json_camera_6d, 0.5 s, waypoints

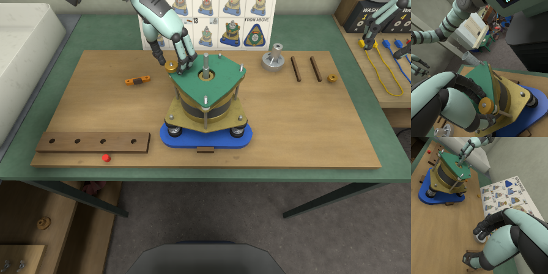R 302 -151 329, 0 48 88, -81 -51 28, 33, tips 12 17 104, 20 62 105, 5 62 105. L -63 -138 368, 0 48 87, -89 -40 22, 29, tips 13 -19 105, 20 -60 105, 5 -60 105. Base. Head 0 46. Camera 1238, 0 -49 -87
{"right": {"position": [0.302, -0.151, 0.329], "rotation": [-0.585, 0.710, -0.392, -0.811, -0.512, 0.282], "gripper": 0.033, "thumb": [0.012, 0.017, 0.104], "index": [0.020, 0.062, 0.105], "middle": [0.005, 0.062, 0.105]}, "left": {"position": [-0.063, -0.138, 0.368], "rotation": [-0.455, 0.778, -0.434, -0.890, -0.400, 0.217], "gripper": 0.029, "thumb": [0.013, -0.019, 0.105], "index": [0.020, -0.060, 0.105], "middle": [0.005, -0.060, 0.105]}, "base": [0.000, 0.000, 0.000], "head": [0.000, 0.799]}

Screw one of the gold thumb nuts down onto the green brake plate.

{"right": {"position": [0.301, -0.151, 0.328], "rotation": [-0.585, 0.710, -0.391, -0.811, -0.512, 0.282], "gripper": 0.033, "thumb": [0.012, 0.016, 0.105], "index": [0.020, 0.062, 0.105], "middle": [0.005, 0.062, 0.105]}, "left": {"position": [-0.065, -0.137, 0.367], "rotation": [0.457, 0.781, -0.427, -0.890, 0.398, -0.223], "gripper": 0.029, "thumb": [0.013, -0.019, 0.105], "index": [0.020, -0.060, 0.105], "middle": [0.005, -0.060, 0.105]}, "base": [0.000, 0.000, 0.000], "head": [0.000, 0.799]}
